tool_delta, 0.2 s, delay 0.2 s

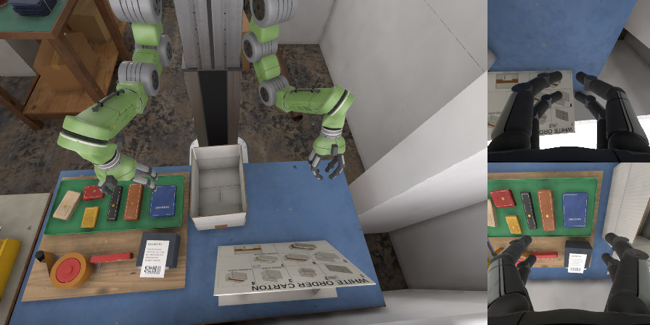R -300 643 262, -1 100 -1, 100 1 9, 113, tips 18 -65 147, 18 64 147, -18 65 147, -18 -65 146. L 314 682 336, 12 89 -43, 99 -9 9, 20, tips 18 18 147, 18 -18 146, -18 -18 146, -18 18 146. Base. Camera 1713, 5 88 47, 100 -5 0

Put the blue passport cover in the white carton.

R498488504499500500501t500500500i500500500m500500500r500500501 L496489497499500501501t500500500i500500500m500500500r500500500 B515415499
